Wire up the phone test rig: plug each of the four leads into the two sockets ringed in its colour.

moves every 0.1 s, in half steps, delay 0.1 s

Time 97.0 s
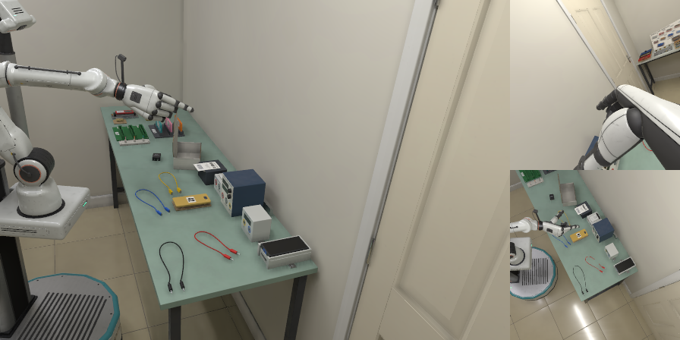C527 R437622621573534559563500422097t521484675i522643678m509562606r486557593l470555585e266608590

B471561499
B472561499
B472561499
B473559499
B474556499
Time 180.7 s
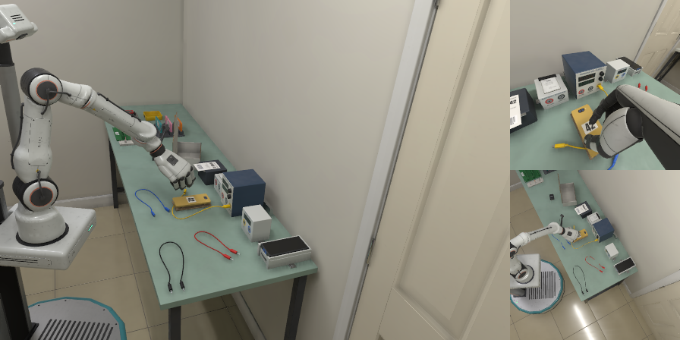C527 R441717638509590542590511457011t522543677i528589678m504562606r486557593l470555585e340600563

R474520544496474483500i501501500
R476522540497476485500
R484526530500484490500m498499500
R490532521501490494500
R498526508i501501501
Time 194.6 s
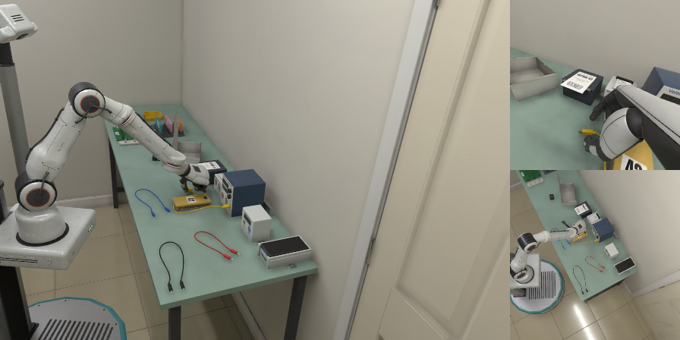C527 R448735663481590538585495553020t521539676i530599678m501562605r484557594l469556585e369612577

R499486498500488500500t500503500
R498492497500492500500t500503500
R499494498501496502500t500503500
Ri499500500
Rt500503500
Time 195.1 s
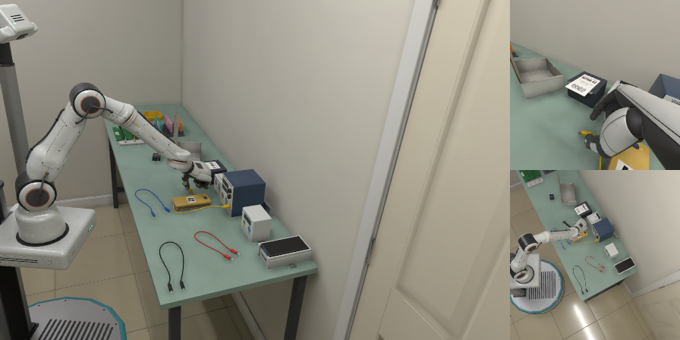C527 R448732663477591536580496560015t522544676i530601678m501562605r484557594l469556585e370613576

hold
Ri499505500
Rt499502500
Ri499505500
Rt500502501i500504500
Rt500502501i499504500
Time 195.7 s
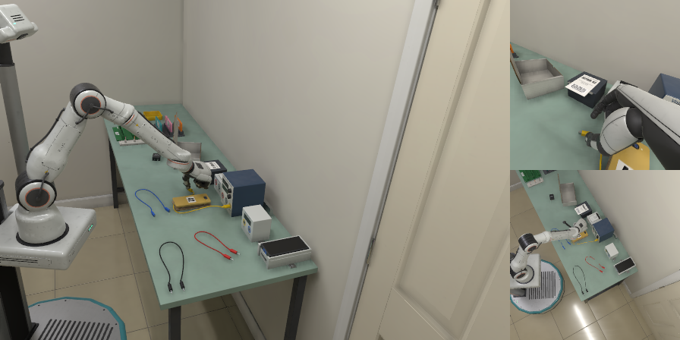C527 R448732663477590536580496560014t521548676i530606678m501562605r484557594l469556585e370613576

Rt500503500i499503500
Rt500505500i499503500
Rt500505500i499503500
Rt500504500
Rt500504500i499503500
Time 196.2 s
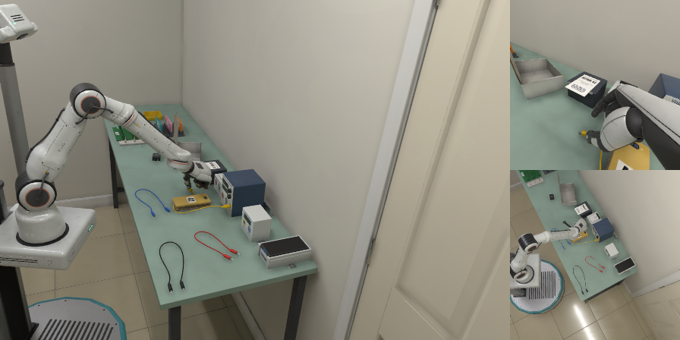C527 R448732663477590536580496560012t521553677i529612678m501562605r484557594l469556585e370613576

Rt500504500
Rt500504500
Rt500501499i500498500
Ri500501500
Rt500501500i499497500
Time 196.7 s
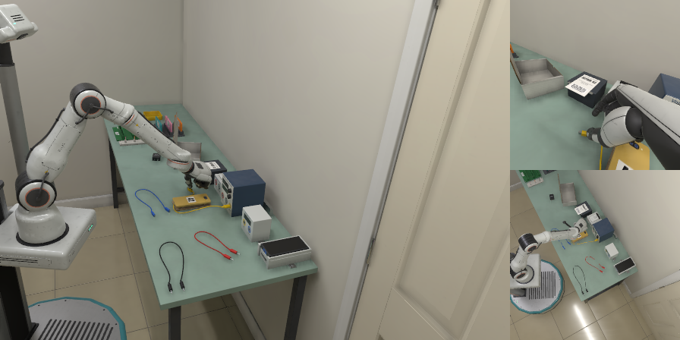C527 R448732663477590536580496560008t522559677i528615678m501562605r484557594l469556585e370613576

hold
hold
Ri499497500
hold
hold
Ri499497500
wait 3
Ri499497500
Ri499502500r499500500
Rt500503498i499497499m500500499r499500499l501500499
Rt500499500i499501500m500500501r499500500l501500500
Rt500499500i499497500
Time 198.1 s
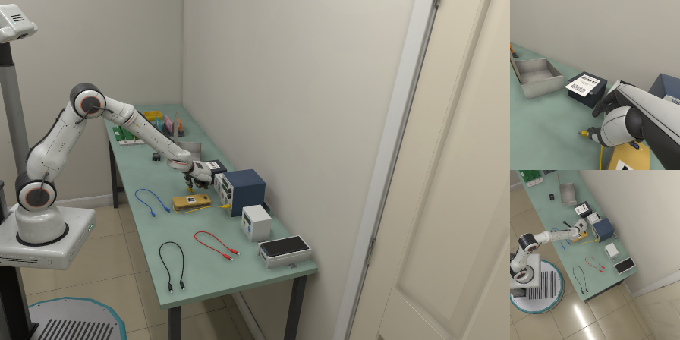C527 R448732663477590536580496560004t522561676i527612678m501562605r484557594l469556584e370613576

Ri499497500
Ri499497500
Ri499497500
Ri499497500
Rm501501500
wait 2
Rt500498500i499497500
hold
Rt500502499i499498500r500500499l501500499
Rt501508497i500493499m500501497r500501496l501501497
Rt501512496i500489499m501499495r500500496l502501496
Rt501509497m501499495r500501496l502501496
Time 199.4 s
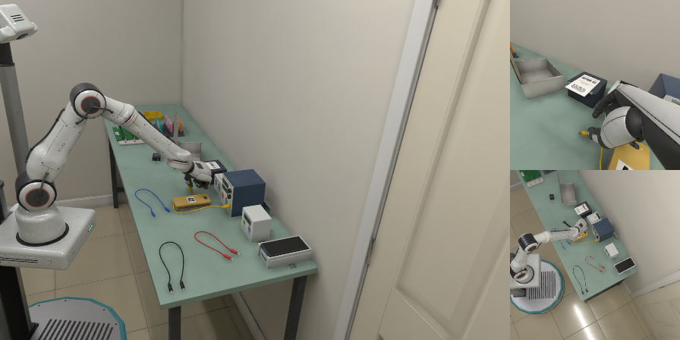C527 R448732663477590536580496560000t522563675i526608678m502562602r484557592l469556583e370613576

Ri500493499m501499495r500501496l501501497
Rt499491504i498502501m500501506r500500504l501499504
Ri498501501
Ri498500501
Ri499497500
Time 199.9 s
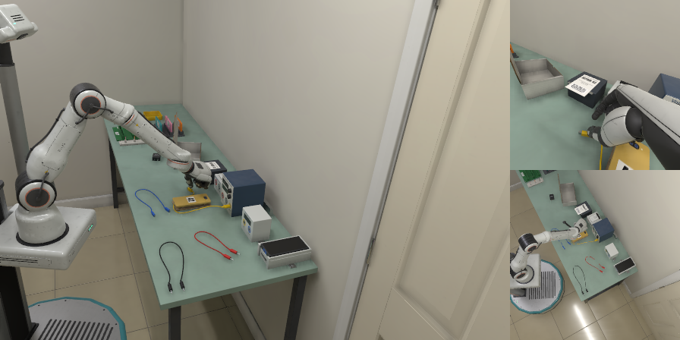C527 R448732663477590536580496560000t522561676i525606678m502560603r484557593l469556584e370613576

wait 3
Rt500502499i499498499
Rt500507497i499493498m501502499r500500497l501500498
Rt500499500i499497500m500502502r499500500l501500500
Ri498498500
Rt500496501r500500501
Rm500502503
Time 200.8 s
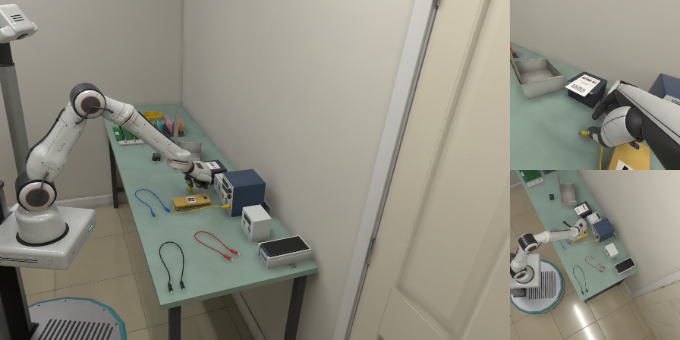C527 R448732663477590536580496560001t521561676i525606678m503560603r484557594l469556584e370613576

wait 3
Rt500497501i499497500
Rt500499500i499499500m500502502
Rt500505498i499494499m500502499r500501497l501500497
Rt501510496i500489498m501500496r500500496l501501496
Rt501509496i500489498m501499495r499500496l502501496
Rm501500495r499501496l502501496
Rt500501500m499500497r499500497l501500498
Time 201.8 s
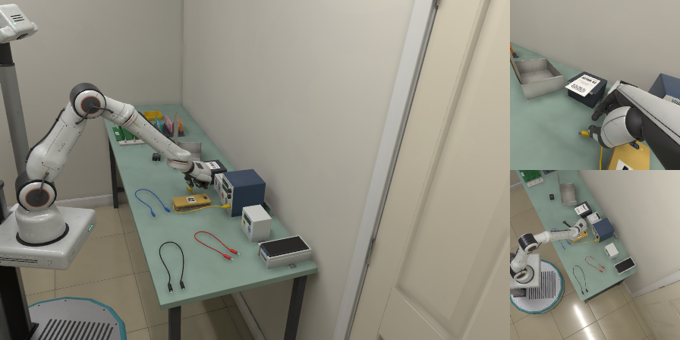C527 R448732663477590536580496560000t522567673i525599677m503560599r484557590l469556581e370613576

Rt499490503i500499501m499501501r499500500l501500500
Rt499475504i500501502m500501505r499500503l501500502
Rt499469504i499502502m500500505r499501504l501500502
Rt500476502r499500503l501500502
Rt500488500m500501504r500500503l501500502
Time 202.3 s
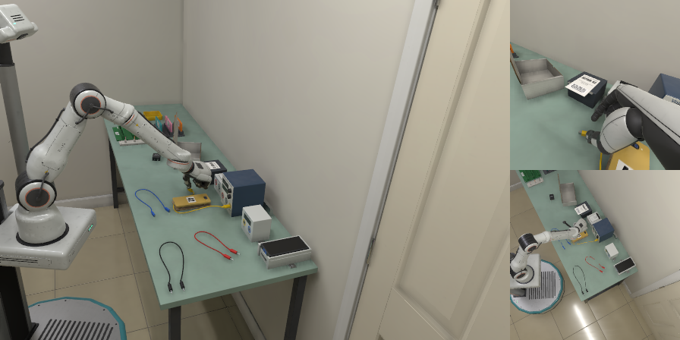C527 R448732663477590536580496560012t522547676i526600678m503560599r483557591l469557581e370613576

Rm501501504
Rm501502504r500500502l501499501
Rm501501503l501499501
hold
Rm500501502l502499501
hold
R499496498
Rl501500500
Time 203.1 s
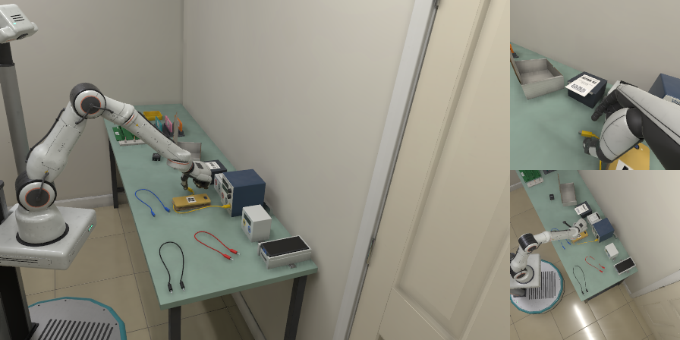C527 R448732663477590536580496560024t521535676i525602679m504559603r483557594l469555585e370613576

hold
hold
R497504499
R497512499500502500500i499497499
R497520499500506500500
R497522499500506500500
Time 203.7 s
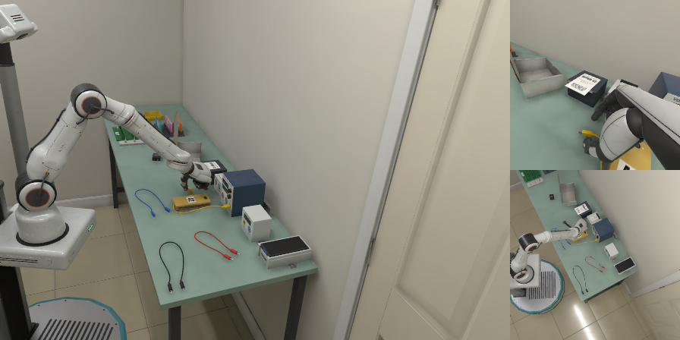C527 R448734663477590536580496559024t521535676i525601678m504559603r483557594l469555585e370613576

R497518499498504501500
R498508501500504500500
R497502499
hold
Ri498497500
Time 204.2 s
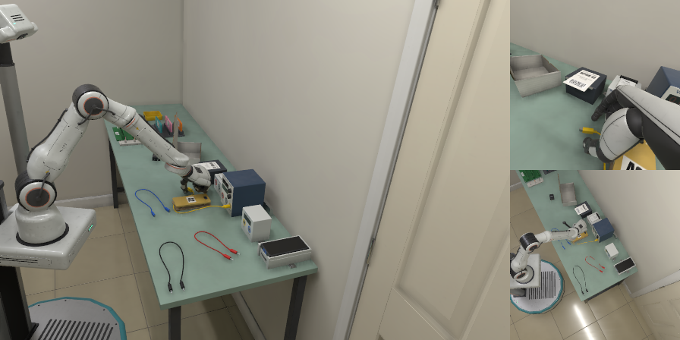C527 R448737663478590537582497556023t522536676i525601678m504559603r483557594l469555585e371614578

hold
Rt499498501
Rt499500501i497498500m501503503
Rt499503500i497495499
Rt500504500
Rt499505500
R500500500i499495500m499502503
Rt499504500
Rt499504500i499500500
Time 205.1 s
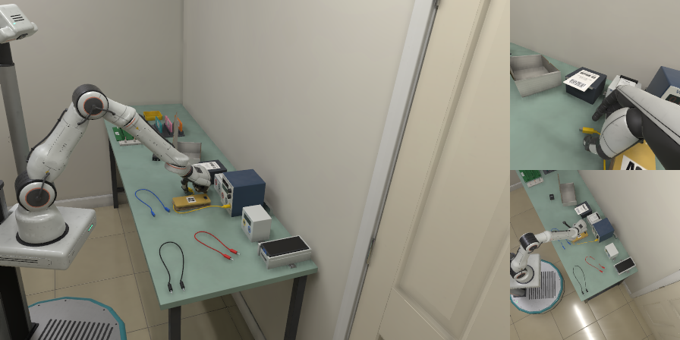C527 R448737663478590537583497556020t522540677i523603679m505559603r483557594l469555585e371614578

Rt499505500i499499499
hold
Rt499505499i499499499
Rt499505500i499501500
hold
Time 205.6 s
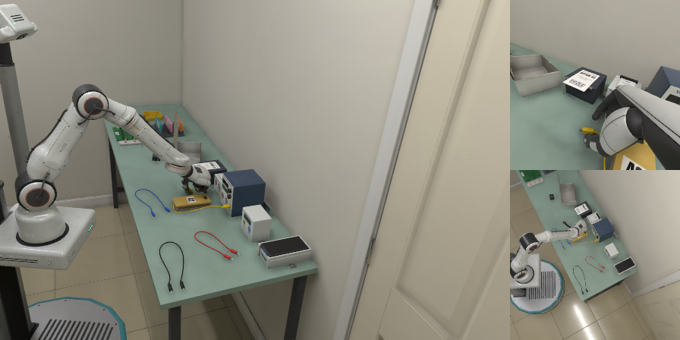C527 R448737663478590537583497556016t523545677i524605678m505560604r483557594l469555585e371614578

Rt499503500i499501500m499501501
Rt498505500
Ri498501499
Rt498505500i498501500
Rt498506499i498501500
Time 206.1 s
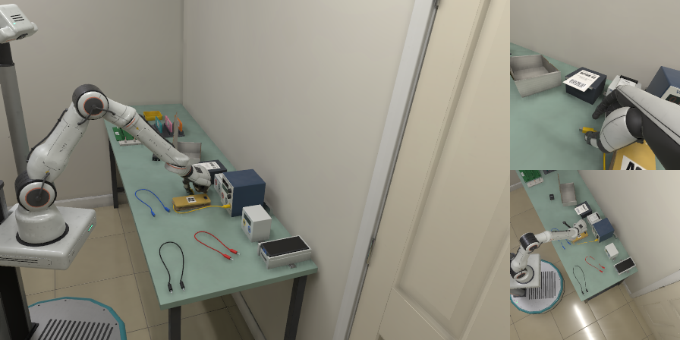C527 R448737663478590537583497556013t523550677i524608678m504561605r483557594l469555585e371614578

Rt499506499i499501500
Rt499505499
Ri499501500
R497498499500500500500t499503500
Ri499501500
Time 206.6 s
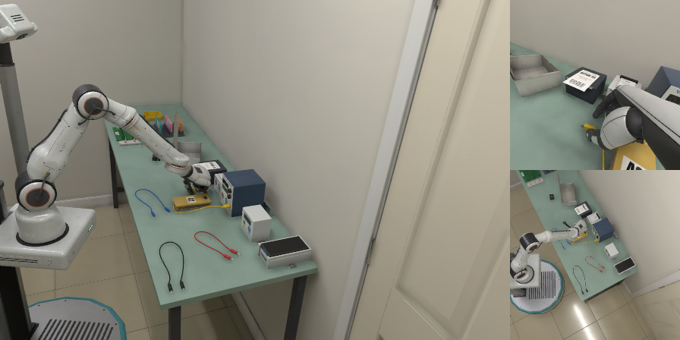C527 R448737663478590537582497556008t522557676i524611678m504561605r483557594l469555585e371614578

R499498498t499502500
Rt500502498i499496499m500501500r500500499
Rt501513494i500483497m500501497r500501496l501501497
Rt503526488i502469494m501499495r500500496l502501496
Rt504532484i503463490m501500495r500500496
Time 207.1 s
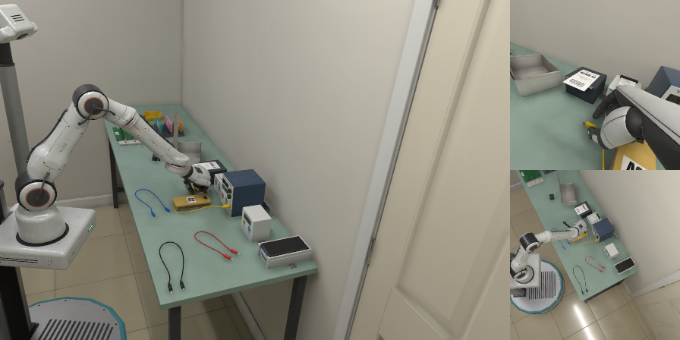C527 R448737663478590537583497556000t523566673i524604677m504561602r484557592l469556583e371614578

Rt498484505i497506502m500502505r500500502l501499503
Rt500496501i498494500m501502504r500501501l501499502
Rt502511494i500480495m501502499r501501497l501500498
Rt504529486i503464489m502500495l502501496
Rm502500495
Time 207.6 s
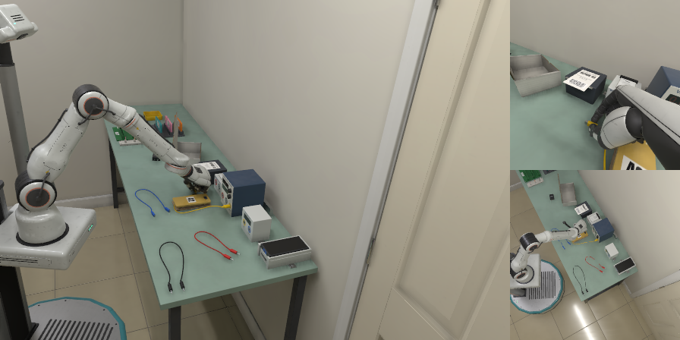C527 R448737663478590537583497556000t522569671i524593676m506561599r485557590l469556581e371614578

Rt504525488m502500496r500501496l501501497
Rt504526487i502471489m501500496r500501496l501501497
Rt505527487m501500496r500501496l500501497
Rm501501496r500501496l500501497
Rm500501497
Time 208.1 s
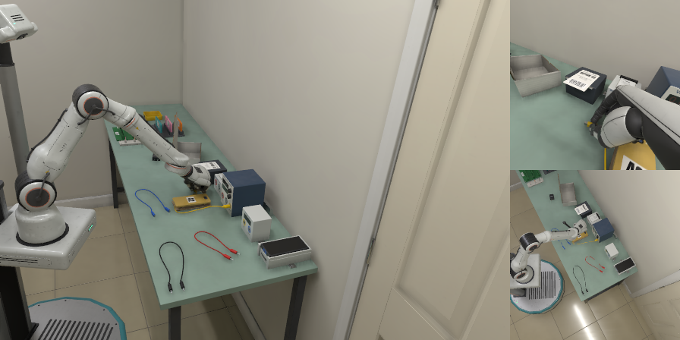C527 R448737663478590537583497556000t522570672i525592676m508561592r485558585l469558576e371614578

Rt505527486m501502498r500501496l500501497
hold
hold
Ri502470489m500501499r500502499l501501499
hold
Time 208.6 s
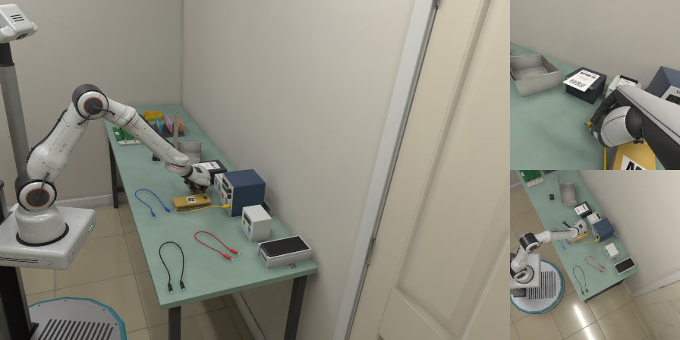C527 R448737663478590537583497556000t522570672i524592676m509563590r486559580l468559573e371614578

hold
hold
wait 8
Rr500501499l502497503
hold
hold
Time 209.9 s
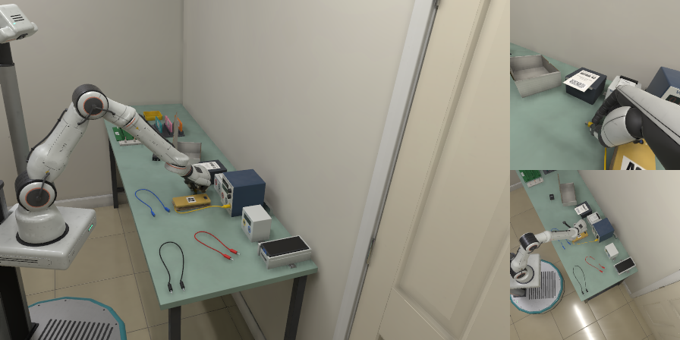C527 R448737663478590537582497556000t520570672i521592676m509564589r486561580l470558573e371614578

Rl502497503
hold
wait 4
R492492496
R486482493
R480470492
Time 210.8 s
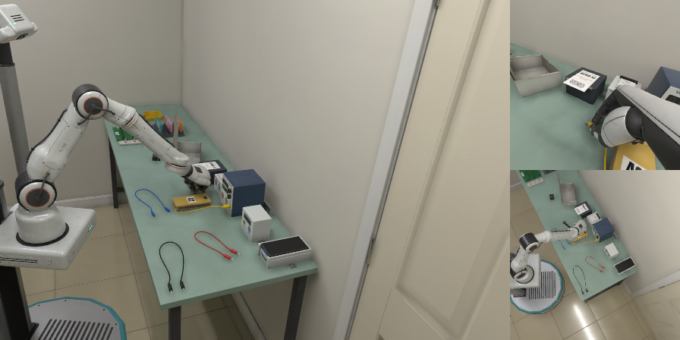C527 R448737663478590537583497556000t520570672i521592676m509564589r486561580l471554576e371614577

R479466490
R483472492l500499501
R488484493
hold
hold
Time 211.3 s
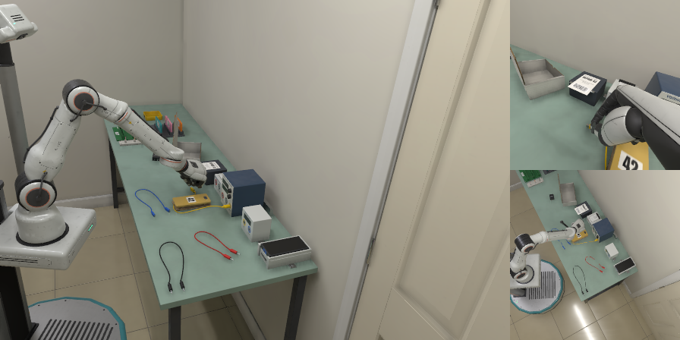C527 R444730661479591537583497556000t521575670i522587675m509564589r486561580l470554577e365609574

hold
R494498492t501485503i499502503m500498512r500497510l500502507
R491498487t501470505i499507503
R488498482t501469505
R487500480t499475504r499500503
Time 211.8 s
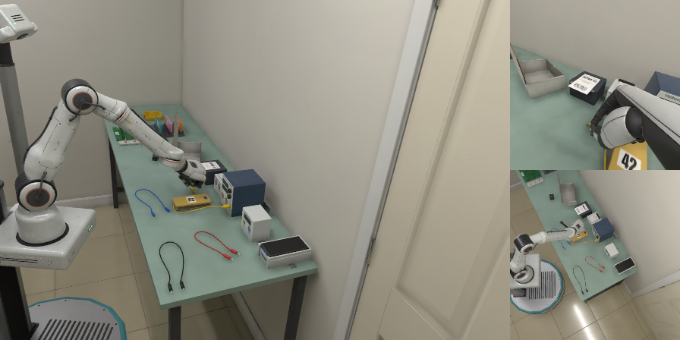C527 R443730660478590537583497556000t522563673i522590678m509561598r486558587l469555582e364609574

R489500483m500500503r499500503l501500501
R492500488t499495501m500500503
Rt500499500m500500503r500500503
Rm500501503r500499502
hold
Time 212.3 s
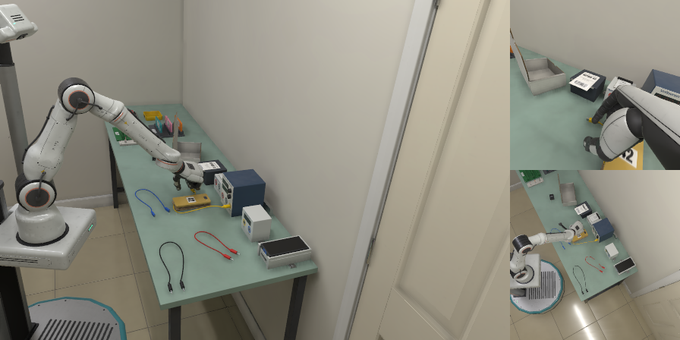C527 R441730657478590537583497556019t521538677i521595679m509561603r485558592l470555585e363608572

Rr500499501
hold
hold
Rt501517500
Rt502518499
Rt502520498
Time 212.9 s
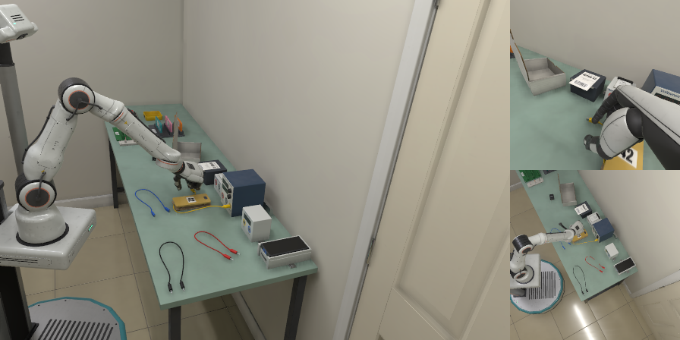C527 R441730657478590537582497556011t522547677i521595679m509562605r485557594l470555585e363608572

Rt502513497i500499499
hold
Ri500499499
Rt500501500
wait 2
R509502503500498500500
